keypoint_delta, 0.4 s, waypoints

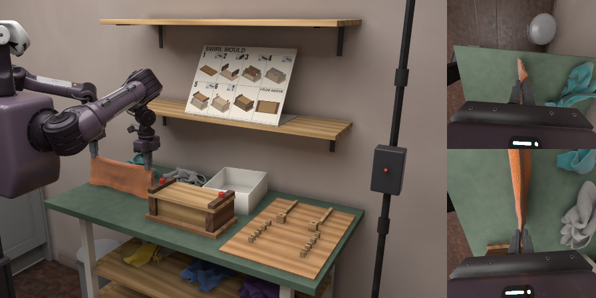R -307 587 1623, 0 100 0, 51 0 86, 4. L -570 588 1777, 0 100 0, 51 0 86, 4. Base. Camera 1588, 0 30 95, 100 0 0

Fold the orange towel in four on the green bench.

R482498470511500518507497511 L482497470505498511510501519 B500500500
